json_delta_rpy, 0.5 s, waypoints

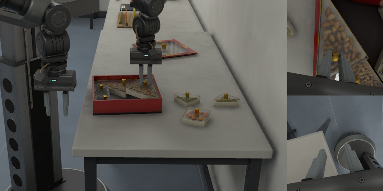R 426 -323 112, 0 0 -100, -81 -59 0, 38. L 421 100 75, 0 0 -100, -77 -64 0, 15. Base. Camera 1353 -1123 691, -56 73 -40, 79 62 2

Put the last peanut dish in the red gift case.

{"right": {"position": {"x": -0.4, "y": 0.0, "z": 0.3}}, "left": {"position": {"x": -2.8, "y": 6.3, "z": -20.9}, "grip": 0.08}}
